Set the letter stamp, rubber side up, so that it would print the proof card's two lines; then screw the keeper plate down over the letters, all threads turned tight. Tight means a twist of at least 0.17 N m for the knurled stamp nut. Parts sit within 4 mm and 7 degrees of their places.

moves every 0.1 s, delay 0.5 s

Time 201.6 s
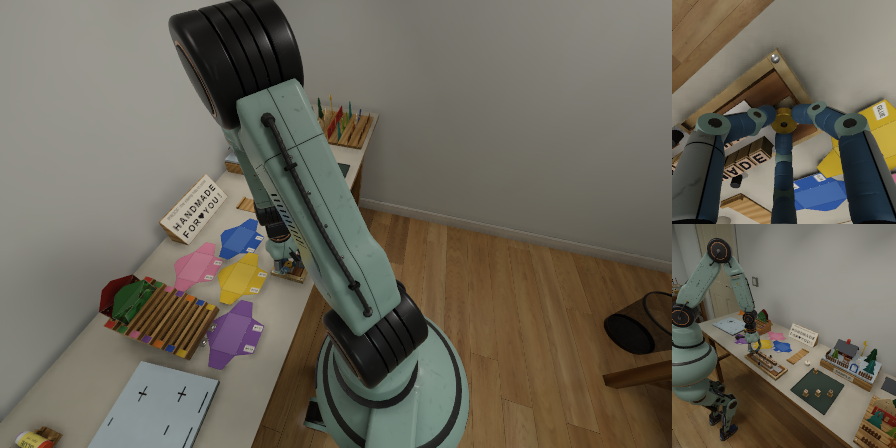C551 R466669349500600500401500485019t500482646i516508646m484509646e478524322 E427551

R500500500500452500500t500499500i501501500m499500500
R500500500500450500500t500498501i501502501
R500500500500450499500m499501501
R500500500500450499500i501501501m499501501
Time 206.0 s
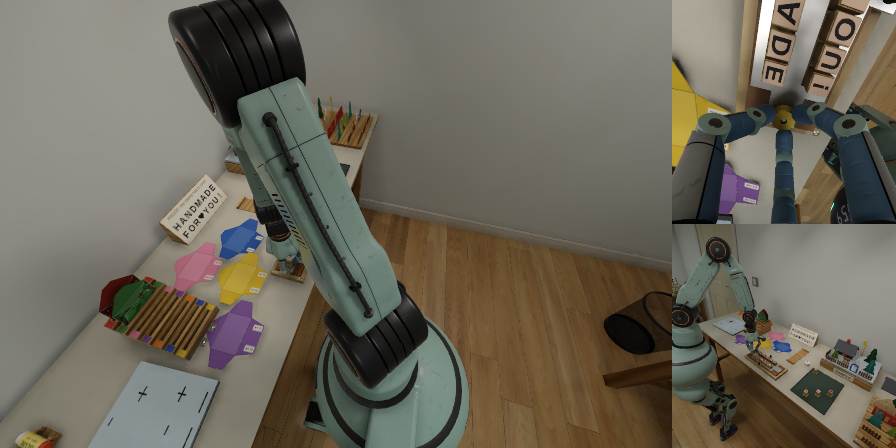C551 R467668349500600500572500430019t500482647i515509647m485509646e479523321 E427551

R500499500t500504498i494497497m504496498
R500498500500496500500t500501499i498499499m501499499
R499499500500477500500t500499500i501501500m499501500
R500500500500456500500t500496501i504502501m497503501
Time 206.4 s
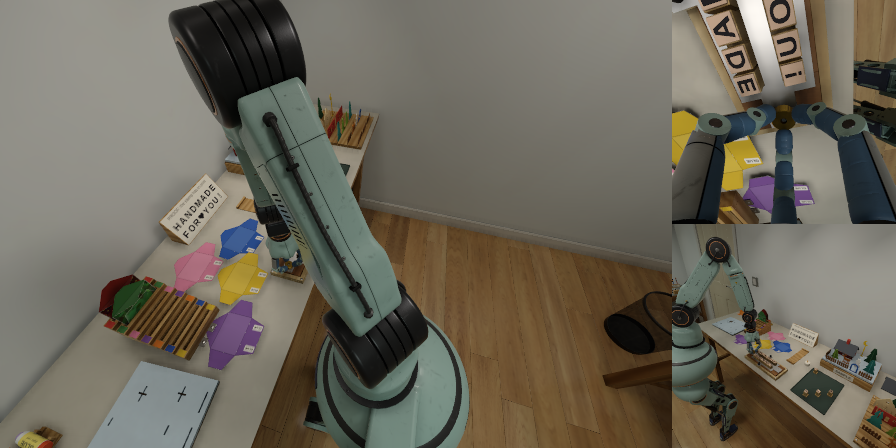C551 R467668349500600500549500413019t500482647i515509647m485509646e479523321 E427551

R500500500500445499500t500496501
R500500500500444499500m498501500
R500500500500445500500i502501500m499500500
R500500500500445500500m499500500
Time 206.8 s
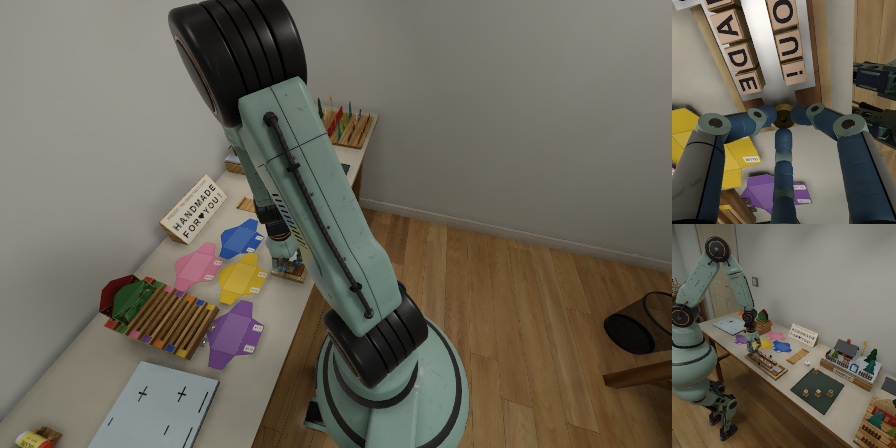C551 R467667349500600500560500420017t500483646i514509646m485508646e479523321 E427551

R500500500500444500500
R500500500500444500500
R500500500500444500500
R500500500500445500500
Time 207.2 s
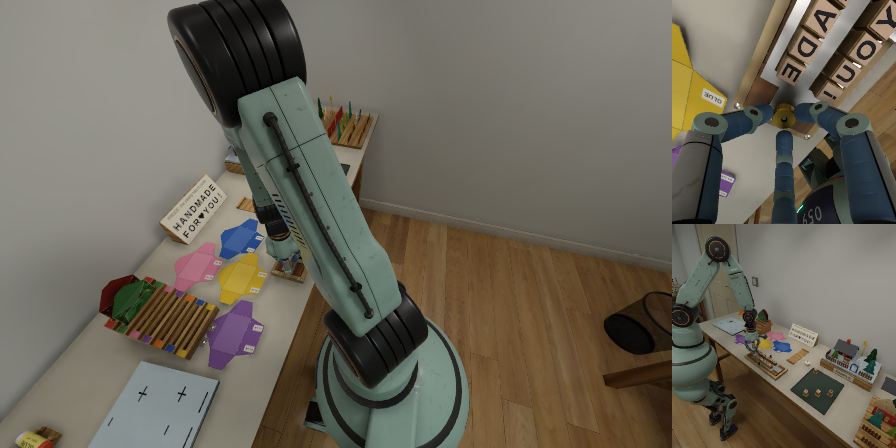C551 R467667349500600500599500490024t500479647i518510647m483510646e479523321 E427551

R500500500500445500500
R500500500500444500500
R500500500500444500500
R500500500501444500500
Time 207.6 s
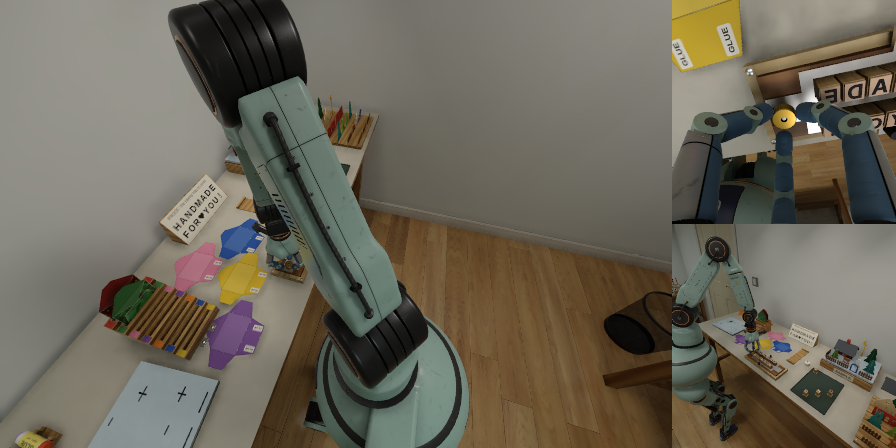C551 R467667349500600500574500568026t500479647i519511647m482510646e479523321 E427551

R500500500501445500500
R500500500500444499500
R500500500500443499500
R500500500500444500500
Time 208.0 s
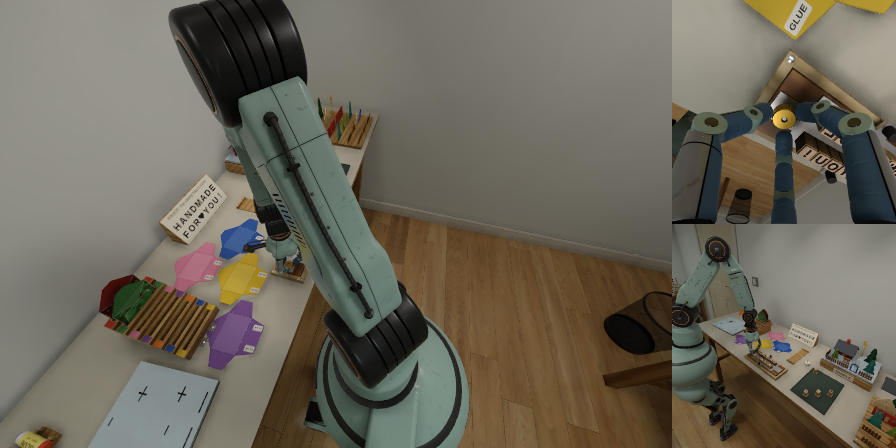C551 R467667349500600500499500600026t500479647i519511647m482510646e479523321 E427551

R500500500500444500500
R500500500500445499500
R500501500501445499500
R500501500500444500500
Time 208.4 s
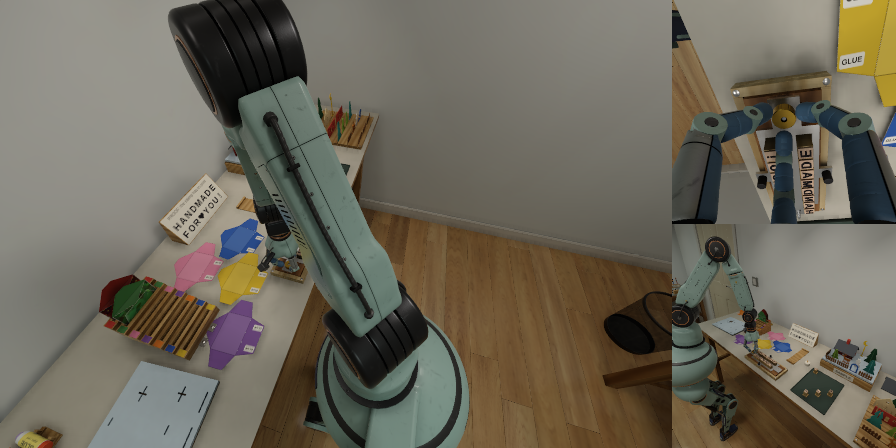C551 R467667349500600500426500567026t500479647i519511647m482510646e479523321 E427551

R500500500500444500500
R500500500500444500500
R500500500500444500500
R500500500500444500500
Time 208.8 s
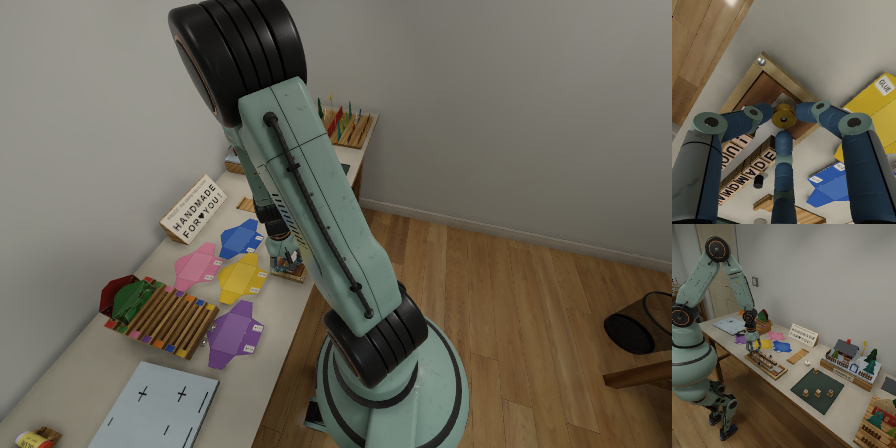C551 R467667349500600500400500490026t500479647i519511647m482510646e479523321 E427551

R500500500501445500500
R500500500501449500500
R500500500500468500500
R500500500500488500500
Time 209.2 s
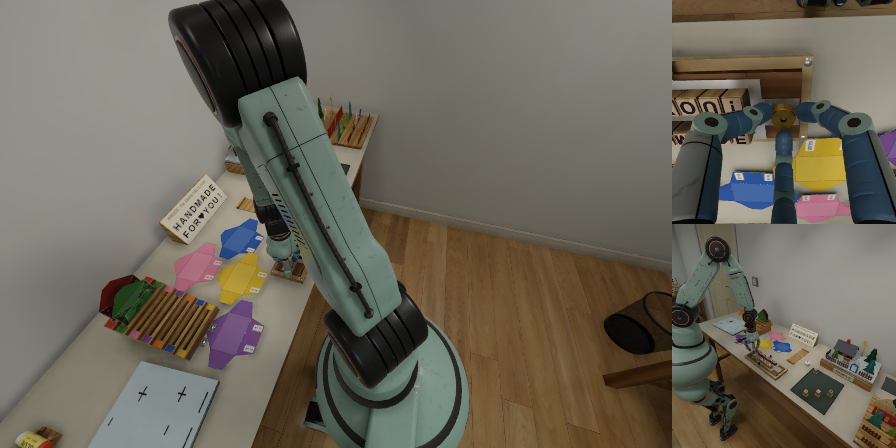C551 R467668349500600500441500419026t500479647i519511647m482510646e479523321 E427551

hold
hold
R500501500t500506500i495497500m504498500
R501502500500504500500
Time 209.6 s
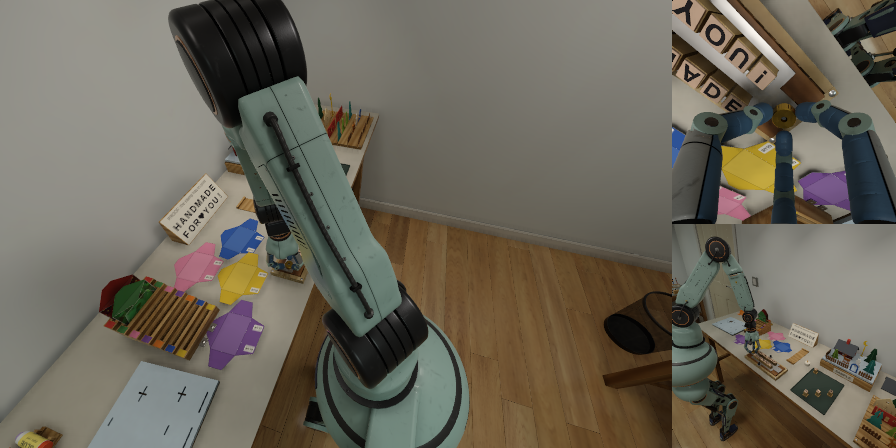C551 R467668349500600500506500400026t500479647i519511647m482510646e479523321 E427551

R501502500500523500500t500506500m504498500
R500501499500544500500t500502499i498499499m501499499
R500501499500554500500t500506497i493496496m506496497
R500501499499556500500t500510495i488493494m511493494
R500501499499557500500t500511495i487493494m512493494
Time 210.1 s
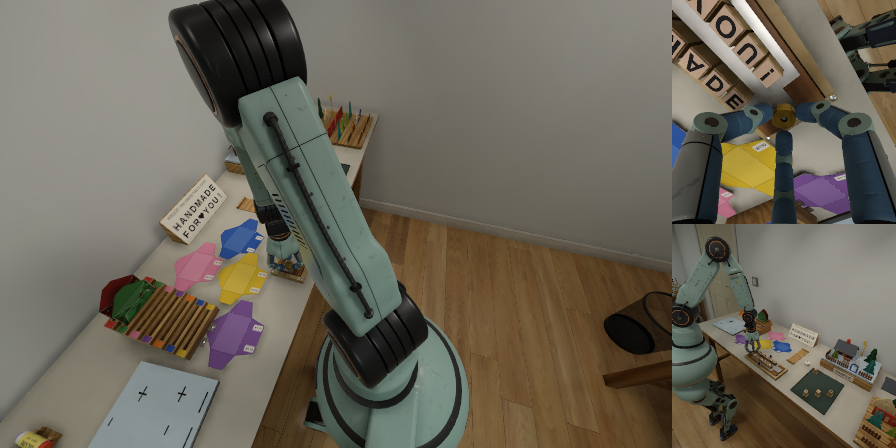C551 R467668349500600500507500400021t500482647i517510647m484510646e479523321 E427551

R500501500500556500500t500506497i494497497m505496497
R500501500500556500500m504497498
R500502500500556501500
R500502500499557501500
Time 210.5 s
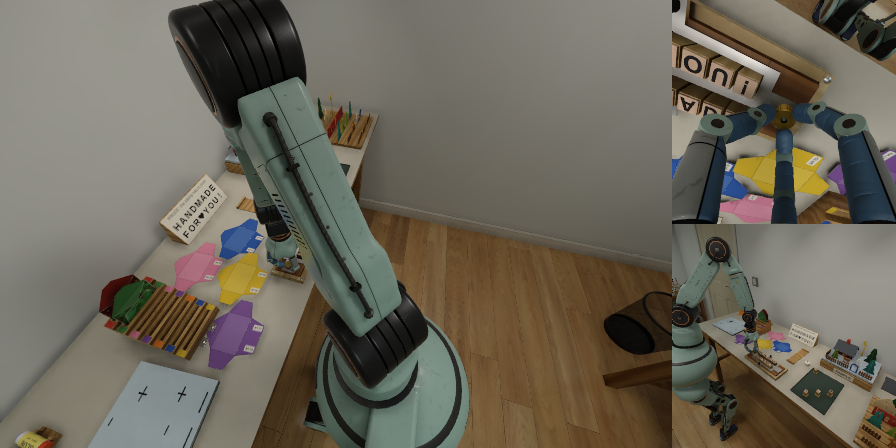C551 R467668349500600500446500416018t500483647i515508646m485509646e479523321 E427551

R500502500499557500500
R500502500499557500500
R500502500500557500500
R500502500500556500500
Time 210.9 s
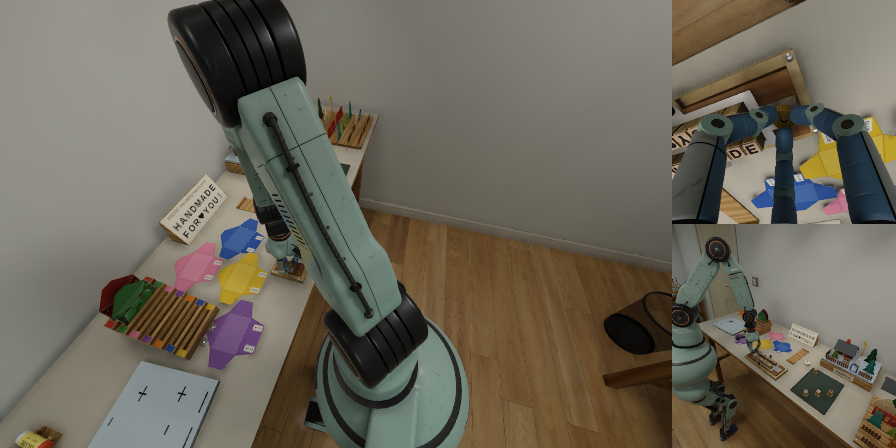C551 R467668349500600500402500482014t500485646i513507646m487508645e479523321 E427551

R500502500500556500500m502496498
R500502500500556501500
R500502500500556501500
R500501500499556500500
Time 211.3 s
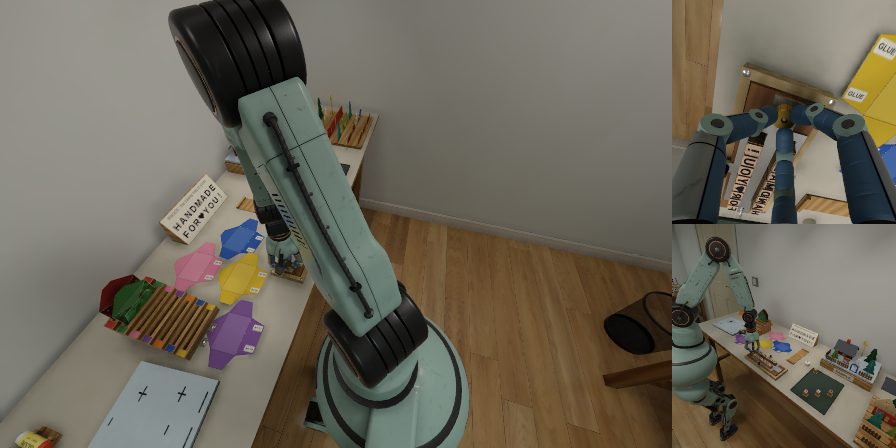C551 R467668349500600500422500562014t500485646i514507645m487508645e479523321 E427551

R500502500499557500500
R501502500500557500500
R501501500500556500500
R500502499500556500500
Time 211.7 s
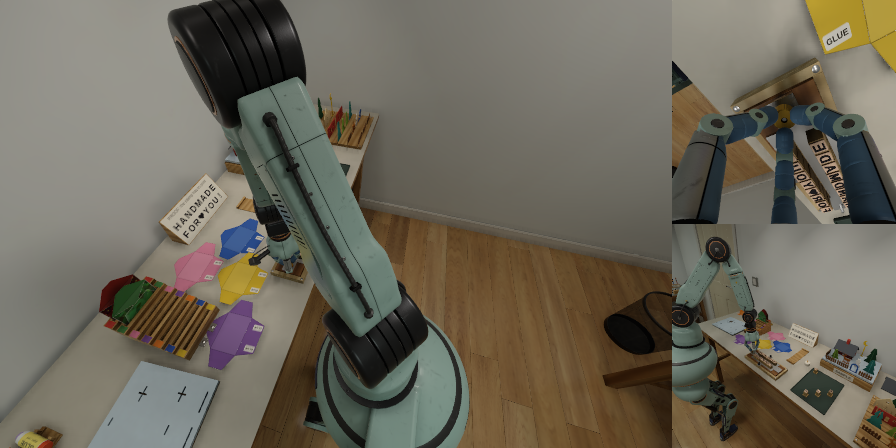C551 R467668349500600500493500600014t500485646i514507645m487508645e479523321 E427551

R500502500500557500500
R501502500500556501500
R501502499500557501500
R500502499499556500500
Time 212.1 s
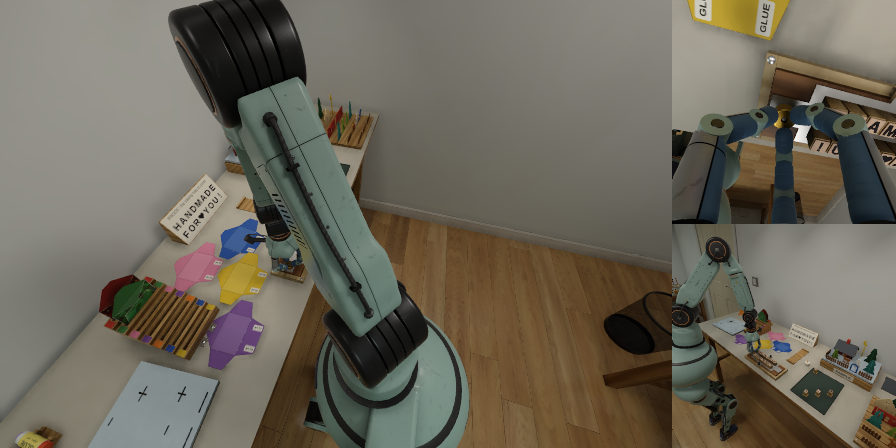C551 R467668349500600500569500572014t500485646i514507645m487507644e479523321 E427551

R500502500499556500500
R500501500500556500500
R500501499500553500500
R500502499500534500500
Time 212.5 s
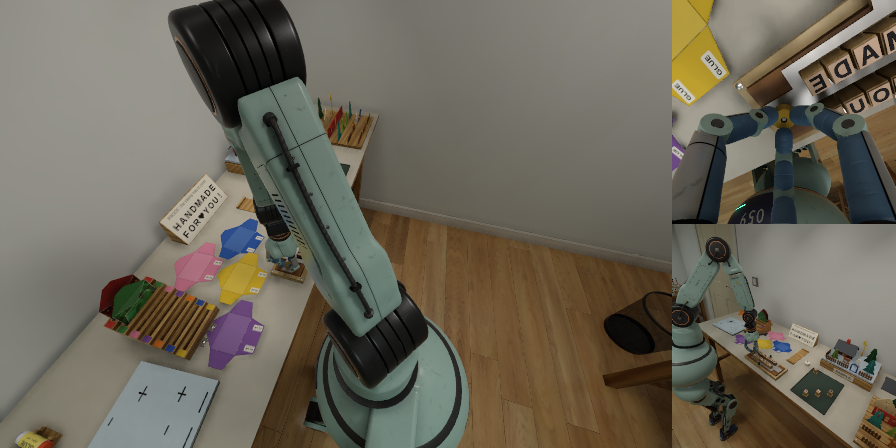C551 R467668349500600500600500497014t500485646i513507645m487507644e479523321 E427551

Ri495498498m504498499
hold
hold
R500501500
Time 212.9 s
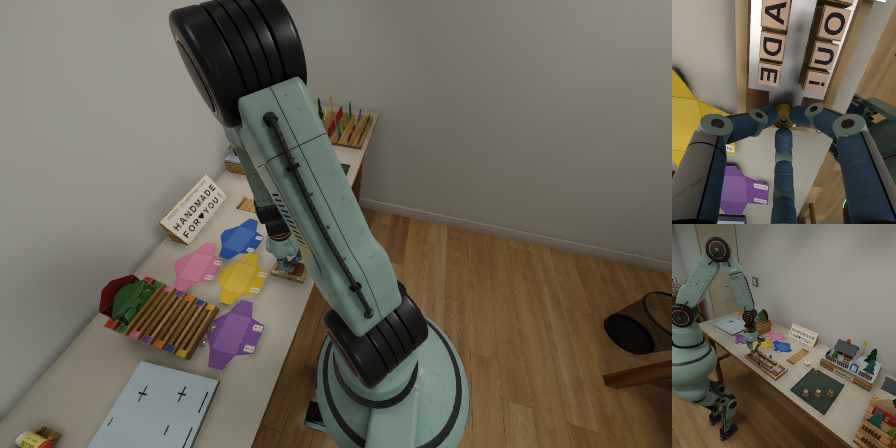C551 R467668349500600500565500424013t500486645i513507645m487507644e479523321 E427551

R500499500499496500500t500499500i499501500m500501500
R500500500500477500500t500494501i503503501m496503501
R500500500500456500500t500492502i505504502m495504502
R500500500500446499500t500493502i506503502m495503502
R500500500500445499500t500497501
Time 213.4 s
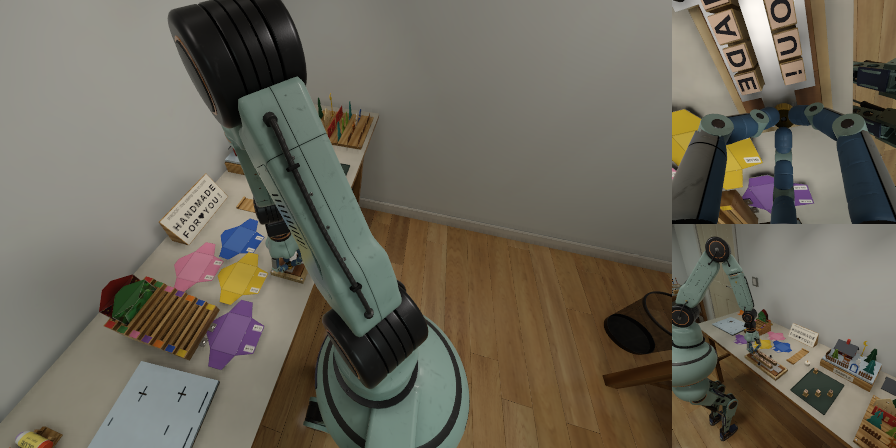C551 R467668349500600500549501413012t500487645i513506645m487507645e479523321 E427551

R500500500500445500500i501501500
R500500500500445500500
R500500500500444500500
R500500500500444500500
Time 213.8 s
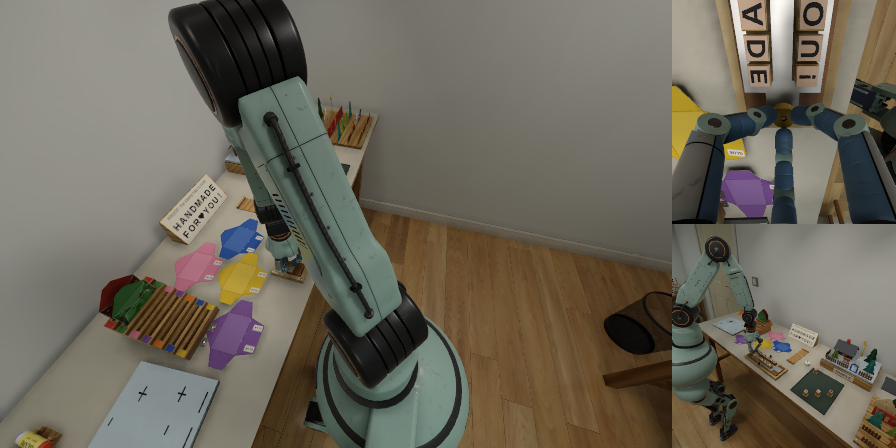C551 R467667349500600500582500442021t500481646i516509646m484509646e479523321 E427551

R500500500500445500500
R500500500500444500500
R500500500500444500500
R500500500500444500500
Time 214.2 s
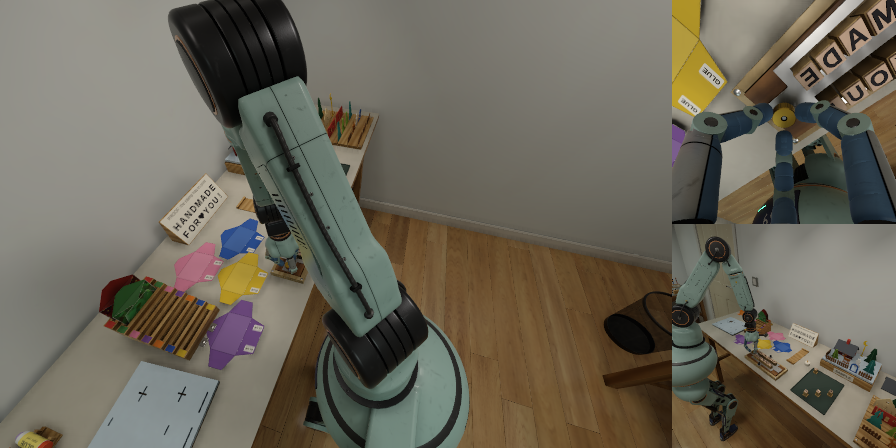C551 R467667349500600500598500522025t500479647i518510647m482510647e479523321 E427551

R500500500500444500500
R500500500500444500500
R500500500501445500500
R500500500501445500500
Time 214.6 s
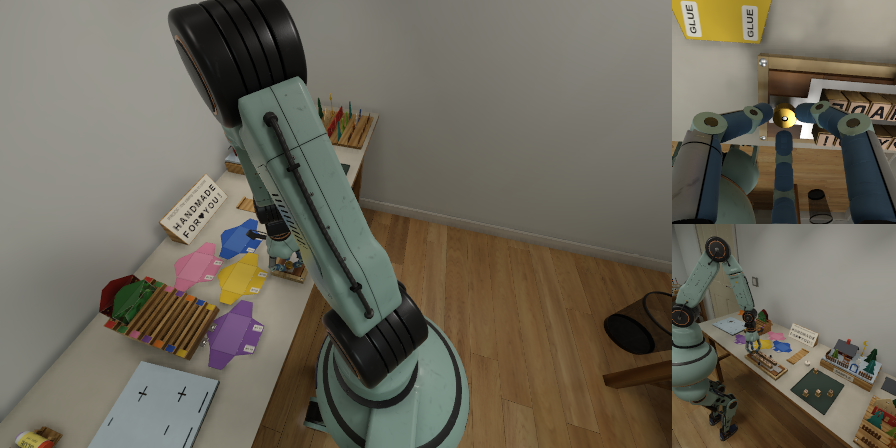C551 R467667349500600500550500587025t500479647i518510647m482510647e479523321 E427551

R500500500500444499500
R500500500500444499500
R500500500500445500500
R500500500500445500500
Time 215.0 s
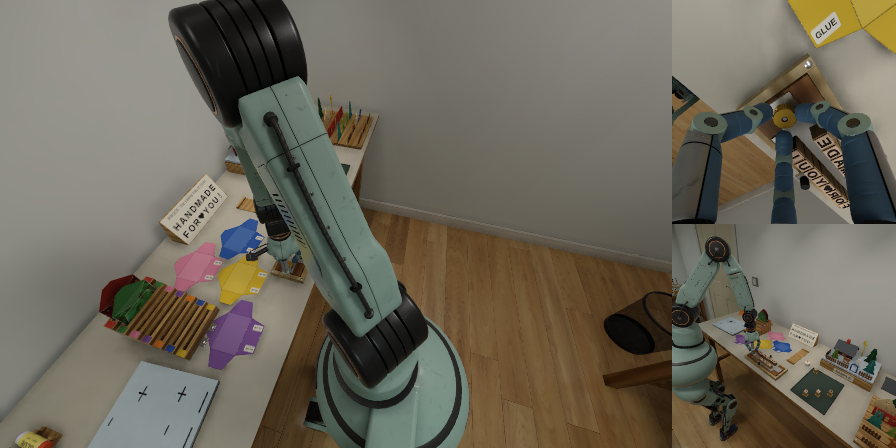C551 R467667349500600500468500595025t500479647i518510647m482510647e479523321 E427551

R501500500500444499500
R500501500500444499500
R500501500500445500500
R500500500500445500500
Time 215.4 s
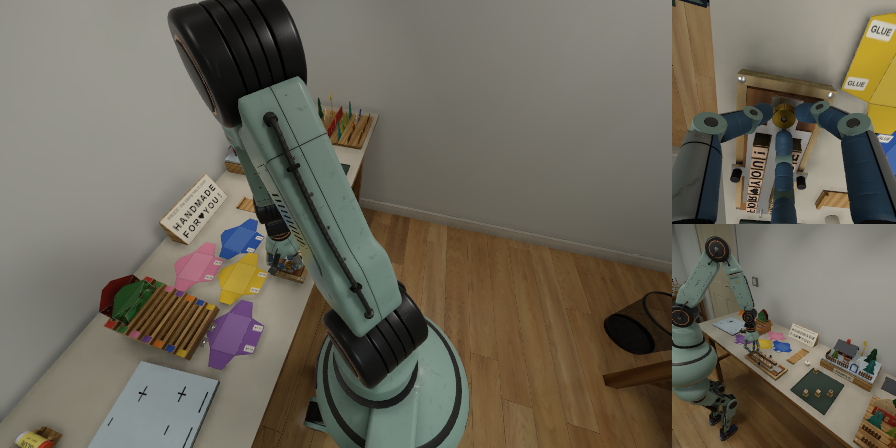C551 R467667349500600500409500541025t500479647i518510647m482510647e479523321 E427551

R500500500501444500500
R500500500501444500500
R500500500500444500500
R500500500500448500500
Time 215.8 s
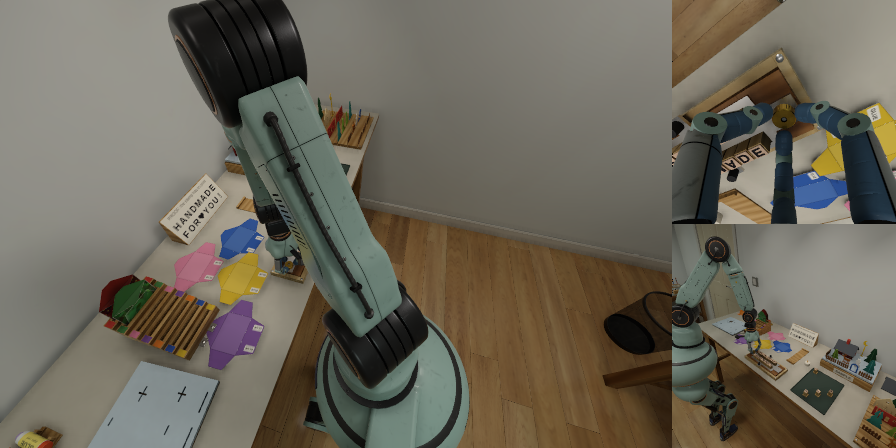C551 R467668349500600500409500459025t500479647i518510647m482510647e479523321 E427551

R500500500500468500500
R500500500500489500500
hold
hold
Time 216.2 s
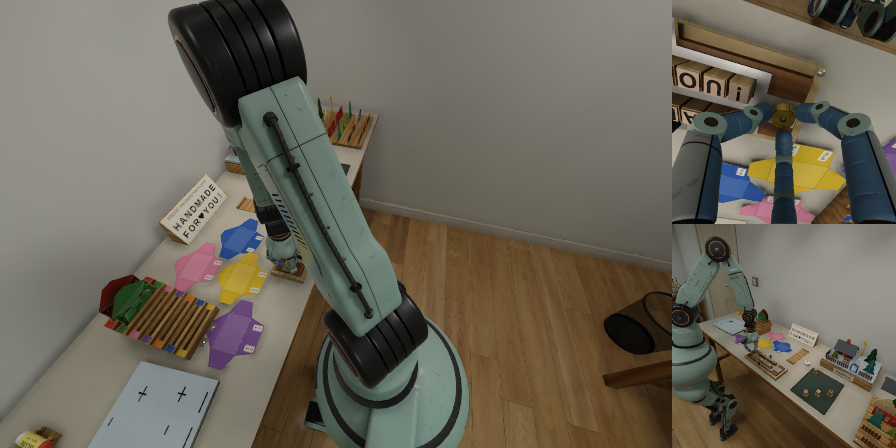C551 R467667349500600500469500405025t500479647i518510647m482510647e479523321 E427551

R500501500t500505500i496497500m505497500
R500502500500504500500
R500502500500523500500t500505500i496497500m505497500
R500501500500544500500t500501499i499499499m502499499
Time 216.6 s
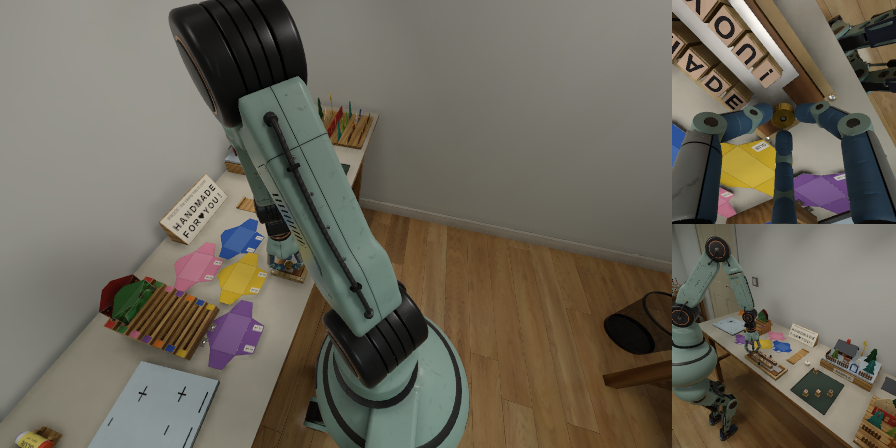C551 R467668349500600500508500400025t500479647i518510647m482510647e479523321 E427551

R500501500500553500500t500505497i493497496m506495496
R500501500500556500500t500506497i492496496m508494495
R500501500500557500500m507495496
R500501500499556500500i494498497
R500501500499556500500i494498498
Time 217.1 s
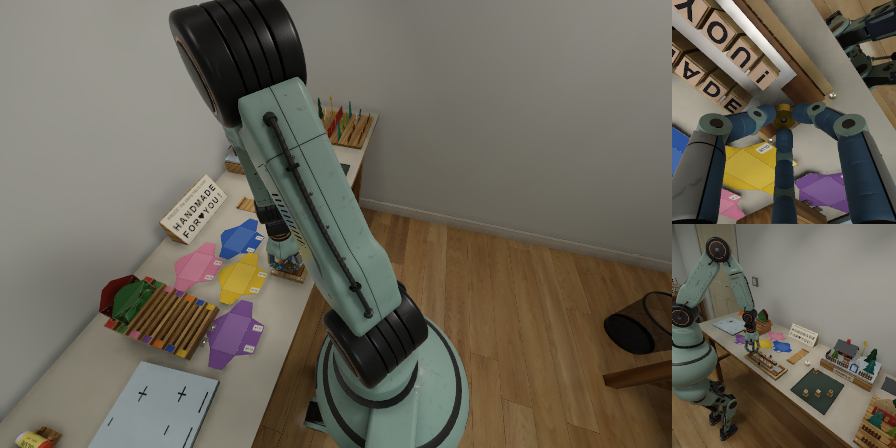C551 R467668349500600500485500401019t500483647i516508647m485509648e479523321 E427551

R501501500500556500500m505496498
R500501499500556500500
R500501499500556501500
R500502500500556501500t500503499m506495497
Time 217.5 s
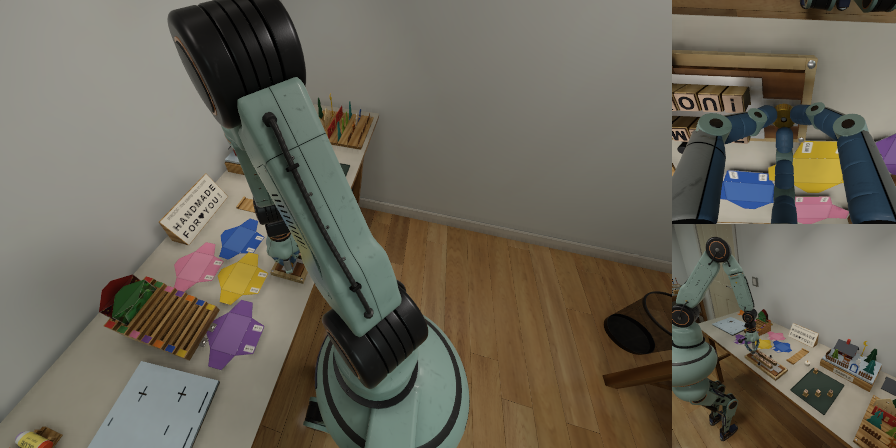C551 R467668349500600500417500445015t500484646i514507646m487508646e479523321 E427551

R500502500499556500500
R500502500499556500500
R501502499500556500500
R501502499500557500500
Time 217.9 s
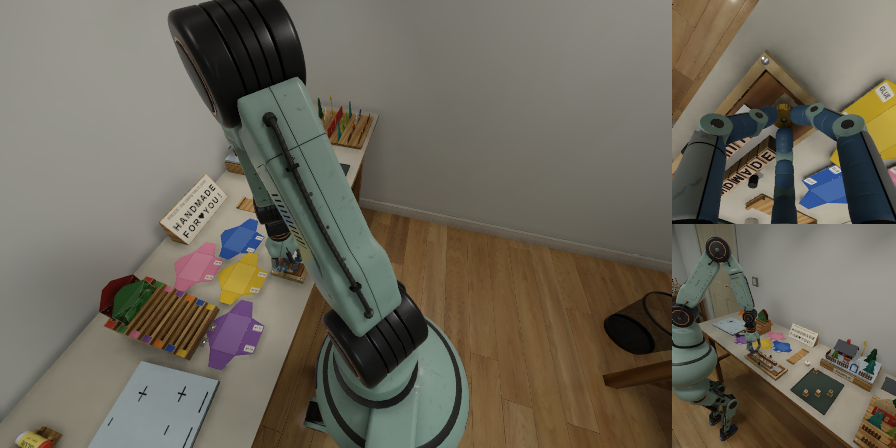C551 R467668349500600500403500525014t500485645i513507646m487508646e479523321 E427551

R500502499500557501500
R500502499499556501500t500504499i494497497m507496497
R500502500499556500500t500504498i493496496m508495496
R500502500499556500500t500505498i492495496m509494496
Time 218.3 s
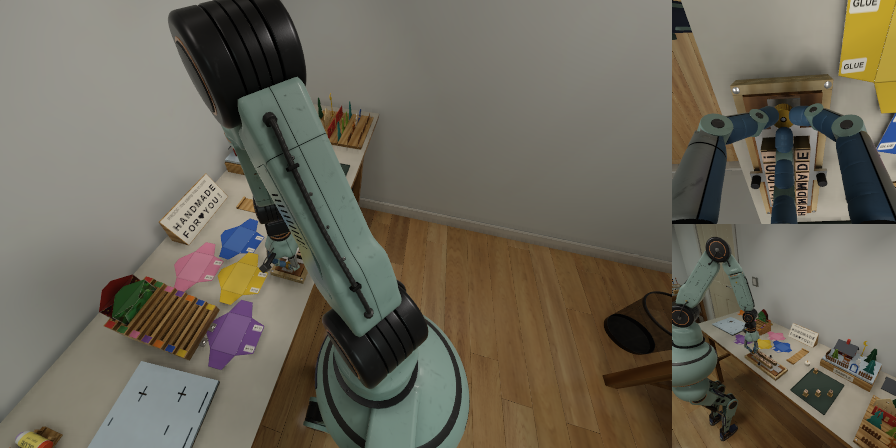C551 R467668349500600500453500588013t500485645i513507646m487508646e479523321 E427551

R500502499500555500500t500505498i490495495m509494495
R500502499500556500500t500505498m511493494
R500502499500556500500t500506497i488495494m511492493
R500502500500556500500i487494493m512492493
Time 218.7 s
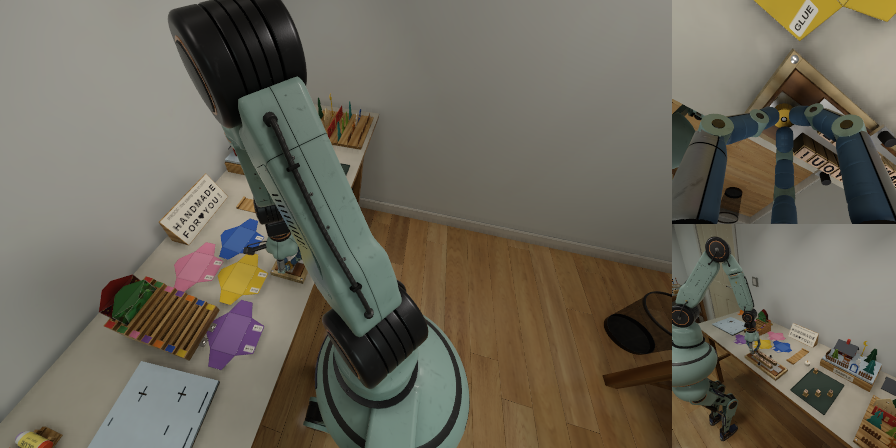C551 R467668349500600500535500594012t500487645i513507646m488508646e479523321 E427551

R500502500500556500500
R500502500500556500500
R500502500500557501500
R500502500500557501500
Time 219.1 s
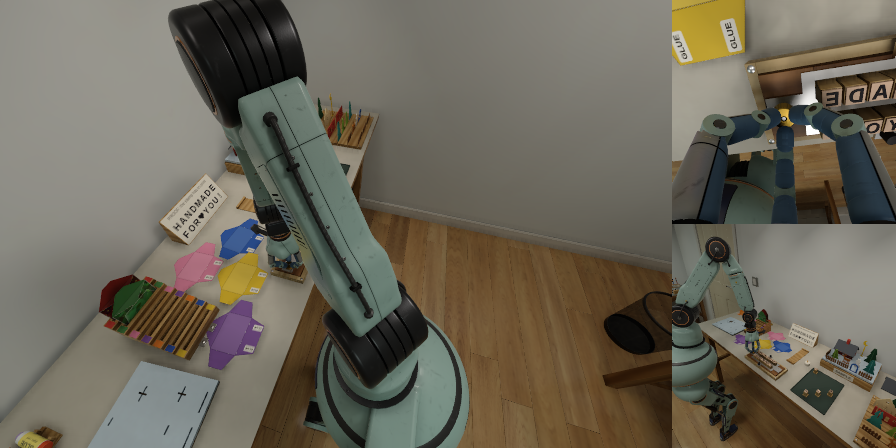C551 R467668349500600500593500538011t500488645i513506646m489508646e479523321 E427551

R499502500499552500500
R499502500499533500500
hold
R500502500500502500500
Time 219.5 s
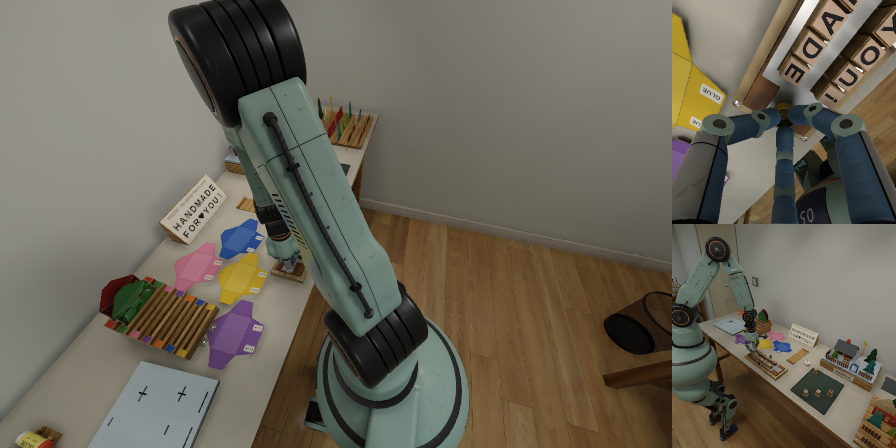C551 R467668349500600500590500456011t500488645i513506646m488508646e479523321 E427551

hold
Ri488495494m512493493
R500500500t500503498i492497495m508495495
R500499500500496500500t500497501i499501499m500499499
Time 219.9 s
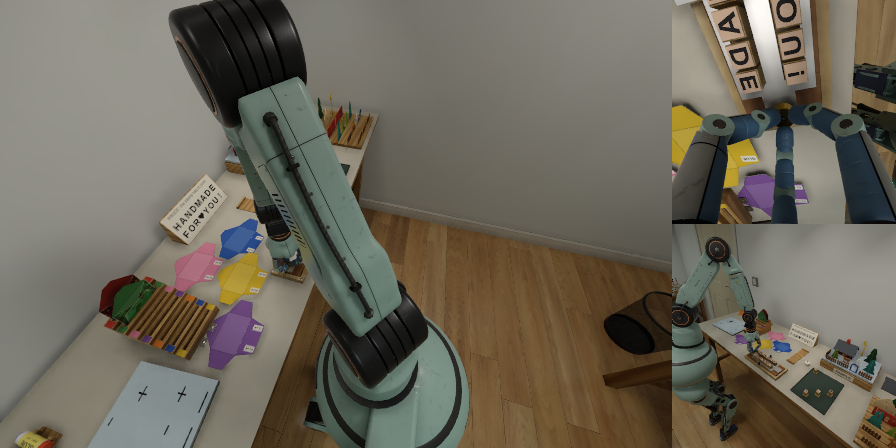C551 R467668349500600500549500413011t500487645i513506645m488507646e479523321 E427551

R500499500500476500500t500493502i504504501m495502501
R499499500500456500500t500493502i505504502m494503501
R500500500500446499500t500494502
R500500500501445499500t500498501m498502501
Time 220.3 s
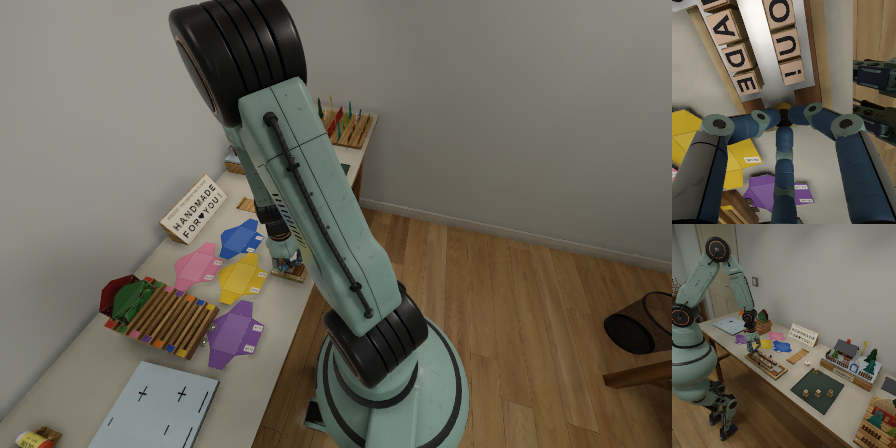C551 R467668349500600500549500413011t500487645i513506645m488507646e479523321 E427551

R500500500500444500500
R500500500500444500500
R500500500500444500500
R500500500500445500500
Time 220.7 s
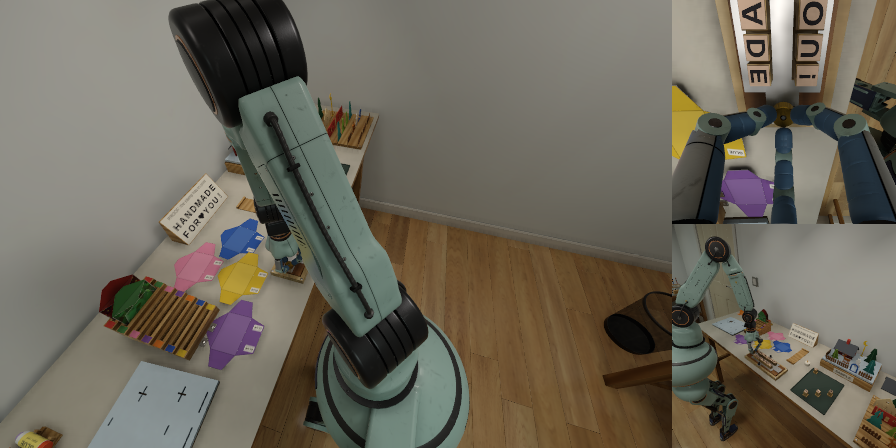C551 R467667349500600500581500442021t500481646i516509646m484509646e479523321 E427551

R500500500500445500500
R500500500500444500500
R500500500500444500500
R500500500500444500500
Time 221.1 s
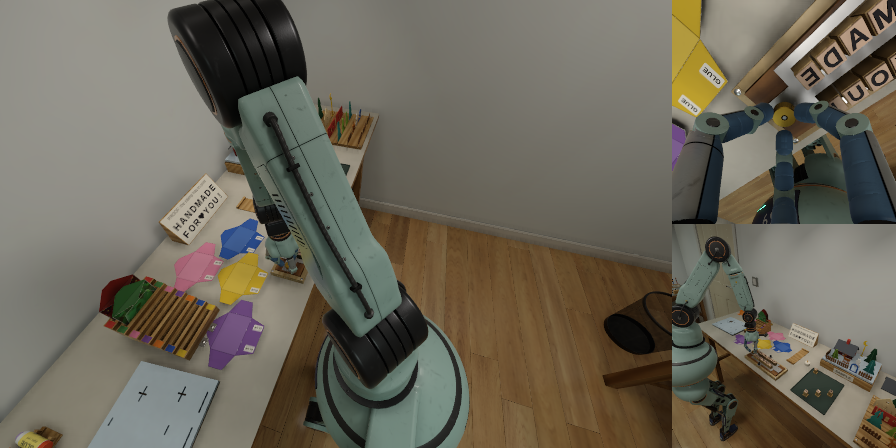C551 R467667349500600500598500522024t500480647i517510647m483510647e479523320 E427551

R500500500500445500500
R500500500500444499500
R500500500501444499500
R500500500500444500500
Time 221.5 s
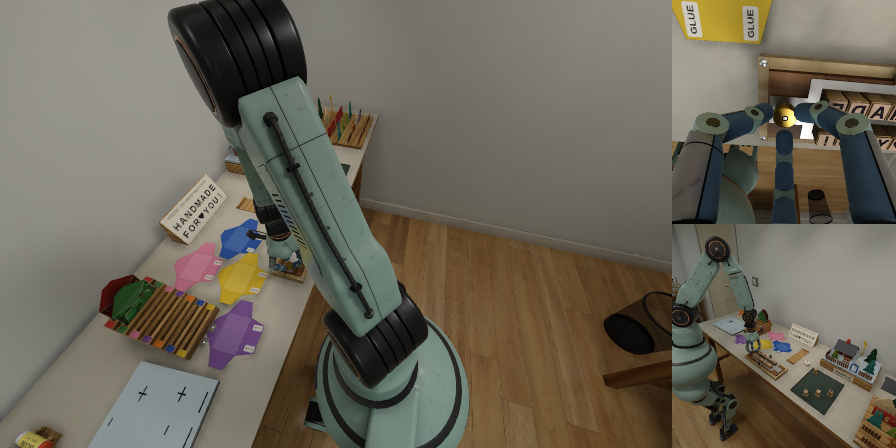C551 R467667349500600500549500587024t500480647i517510647m483510647e479523321 E427551

R500500500500445500500
R500501501500444500500
R500500500500444500500
R500500500500444500500
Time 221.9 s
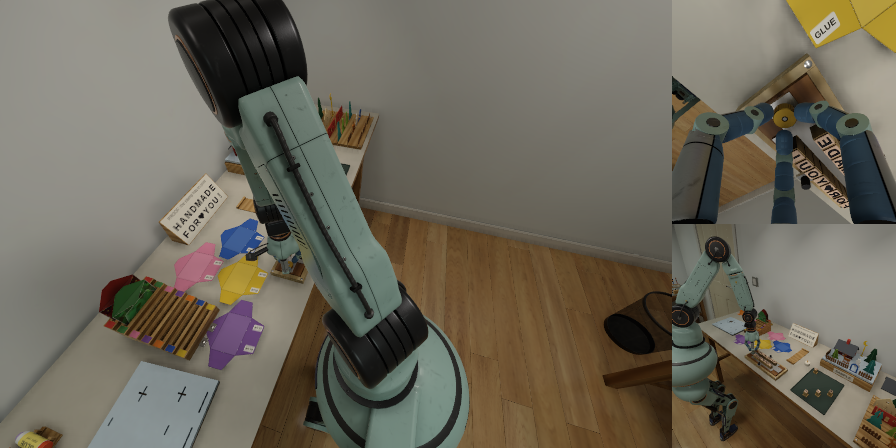C551 R467667349500600500469500595024t500480647i517510647m483510647e479523320 E427551

R500500500501444499500
R500500500501445499500
R500500500500444500500
R501500500500445500500
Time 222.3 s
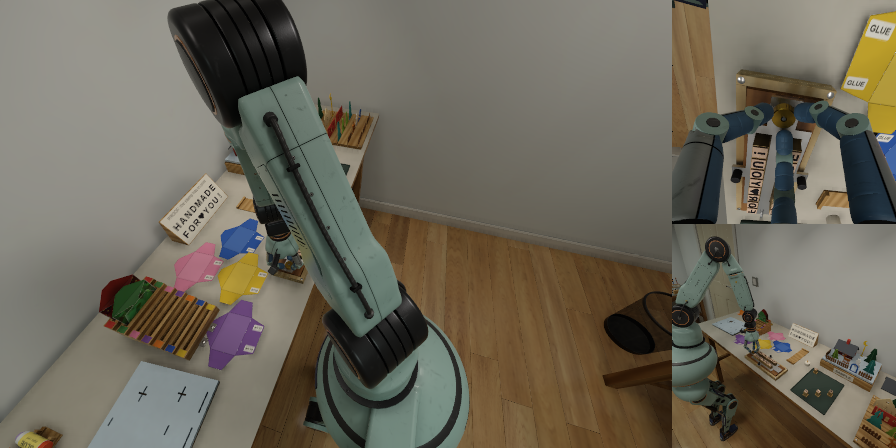C551 R467668349500600500409500541024t500480647i517510647m483510647e479523321 E427551

R501500500500444500500
R500500500500444499500
R500500500500444499500
R500500500500448500500
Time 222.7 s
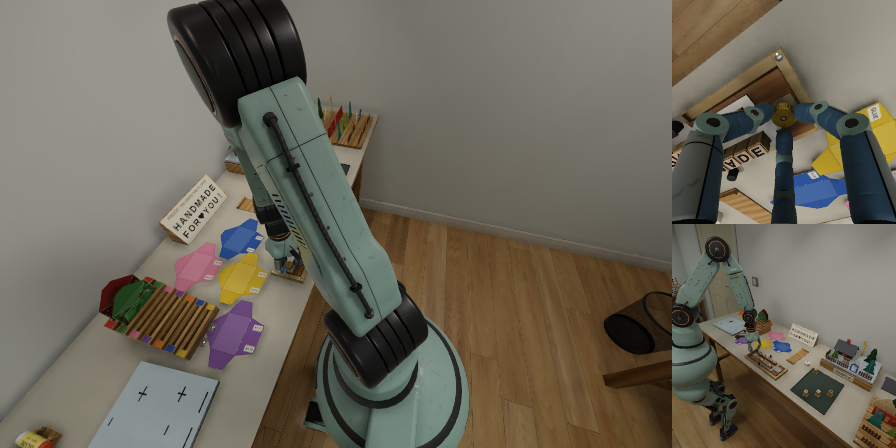C551 R467667349500600500409500460024t500480647i517510647m483510647e479523321 E427551

R500500500500468500500
R500500500501488500500
hold
hold
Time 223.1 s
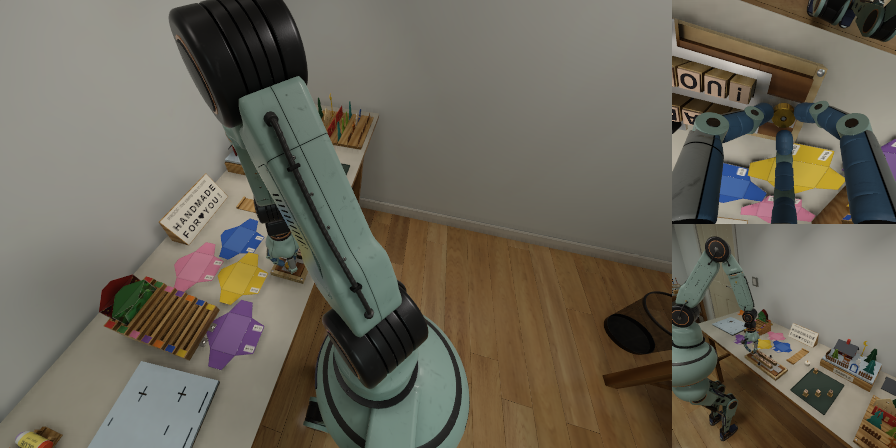C551 R467667349500600500469500405024t500480647i517510647m483510647e479523321 E427551

R500502500t500506500i495497500m505497500
R500503500500504500500
R500502500499523500500t500507499i495497499m505497499
R500501499499544500500t500504498i496498498m503497498
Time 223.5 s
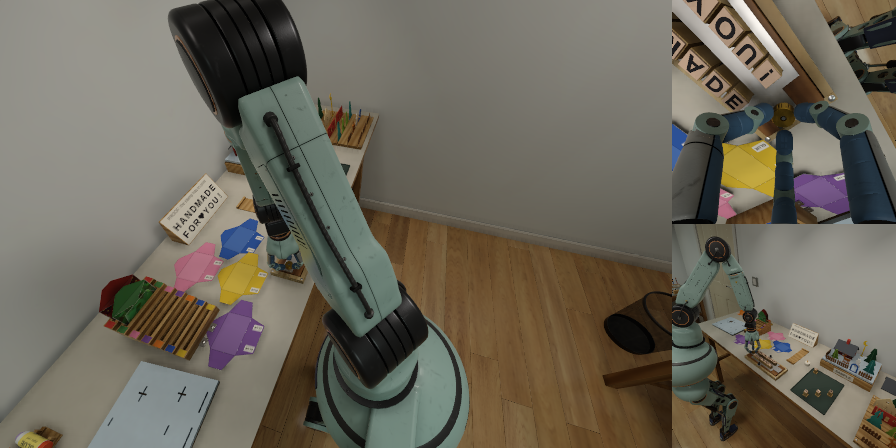C551 R467667349500600500508500400024t500480647i517510647m483510647e479523320 E427551

R500502499500554500500t500507496i491496495m508494495
R500501499500557500500
R500501499500557501500i493497496m507495496
R500501500500557501500i495497498
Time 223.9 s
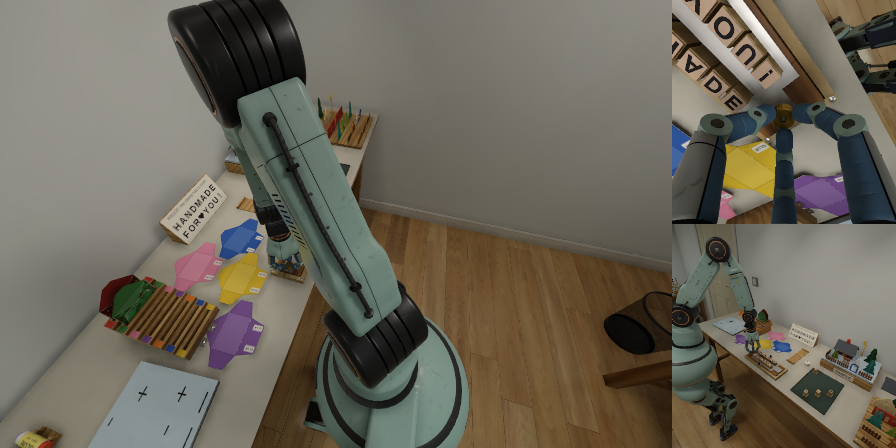C551 R467668349500600500502500400018t500483648i515508648m486509648e479523321 E427551

R501502500499557500500t500504499i494497497m507496497
R501502500499557500500i493496496m508495496
R501502500499557500500t500505498i491495496m509494495
R500502499500556500500
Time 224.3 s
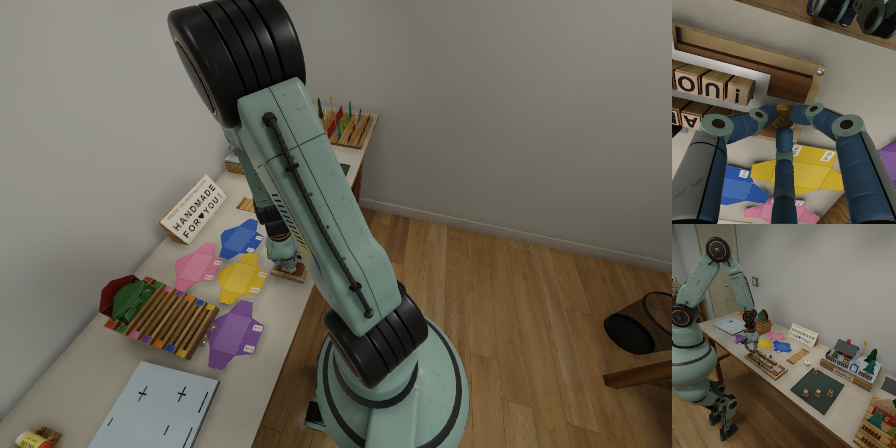C551 R467668349500600500430500428012t500486646i512507645m488508646e479523321 E427551

R500502499500556500500t500506497i489494494m511492494
R501502500500557501500
R501502500499556501500t500507496i488493493m512492493
R501502499499556500500
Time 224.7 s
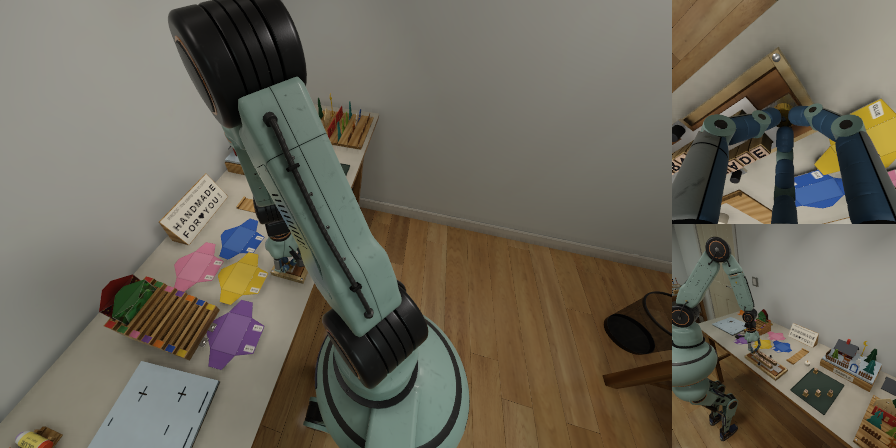C551 R467668349500600500400500504011t500488645i512507646m488508646e479523321 E427551

R500502499499557500500
R500502499500557500500
R501502499500556500500
R500502499500556500500
